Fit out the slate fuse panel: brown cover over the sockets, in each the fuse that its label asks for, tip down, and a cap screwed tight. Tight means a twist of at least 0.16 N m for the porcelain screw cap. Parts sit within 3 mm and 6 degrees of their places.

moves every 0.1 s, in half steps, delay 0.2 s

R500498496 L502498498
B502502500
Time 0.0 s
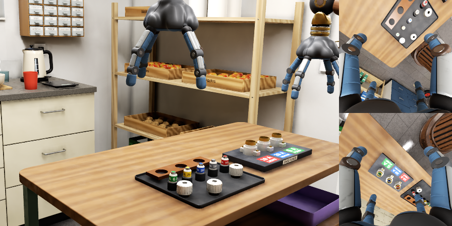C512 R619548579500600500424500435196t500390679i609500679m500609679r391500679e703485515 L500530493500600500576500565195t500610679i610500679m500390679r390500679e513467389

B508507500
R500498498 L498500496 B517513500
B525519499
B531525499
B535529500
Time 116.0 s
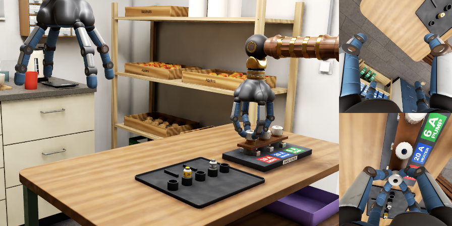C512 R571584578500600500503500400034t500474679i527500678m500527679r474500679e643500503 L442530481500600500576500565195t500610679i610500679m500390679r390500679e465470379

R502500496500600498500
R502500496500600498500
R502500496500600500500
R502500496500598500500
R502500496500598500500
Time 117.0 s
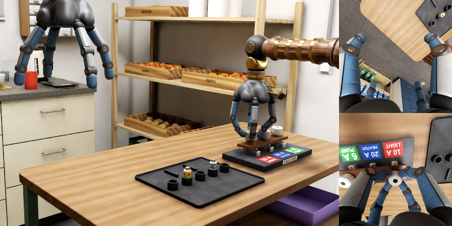C512 R571585578500600500405500531034t500474679i527500678m500527679r473500679e635503495 L442530481500600500576500565195t500610679i610500679m500390679r390500679e465470379

R500498496500596500500
R500498496500596500500
R500500496500596500500
R500498496500596500500
R500498496500594500500
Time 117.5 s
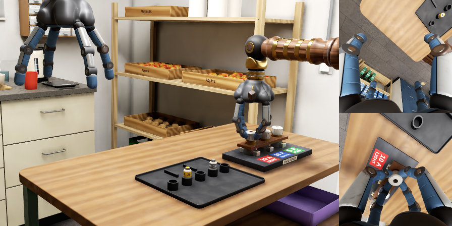C512 R571585578500600500469500595034t500474679i527500678m500527679r473500679e632503494 L442530481500600500576500565195t500610679i610500679m500390679r390500679e465470379

R500500498500594500500
R500498498502596500500
R500498498502596500500
R500498498500596500500
R500498498500596500500
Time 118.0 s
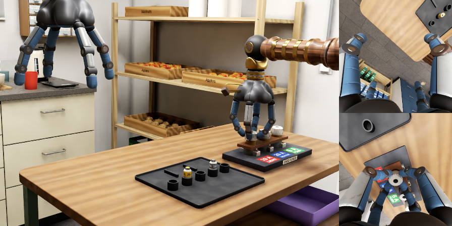C512 R571585578500600500557500582034t500474679i527500678m501527679r474501679e629503491 L442530481500600500576500565195t500610679i610500679m500390679r390500679e465470379

R500498498500596500500e494498504
R500498498502596500500
R500498498502596500500
R500498498500596500500
R502498498500596500500
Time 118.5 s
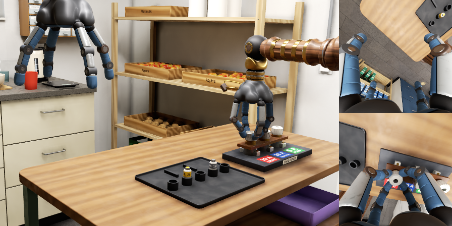C512 R571585578501600500599499513034t500474679i527500678m501527679r474501678e628504491 L442530481500600500576500565195t500610679i610500679m500390679r390500679e465470379

R502498498500570500500
R500498498500530500500m497482491r517498492
hold
hold
R502498498500496500500t500509496i488501495m498487494r512498495
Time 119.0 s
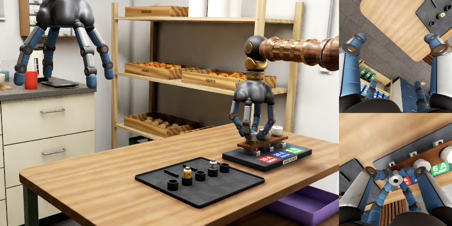C512 R571585578500600500589500454034t500474679i527499678m501527679r474501679e626504490 L442530481500600500576500565195t500610679i610500679m500390679r390500679e465470379

R502498498500494500500t500503499i496500499m500496499r504499499
R500498498500494500500t500499500i501500500m500501500r499500500
R500500498500488500500t500499500i501500500m500501500
R502500498500456502500t500498499i502500499m500502499r498500499
R502498498500422502500t500498499i502500499m500502499r498500499
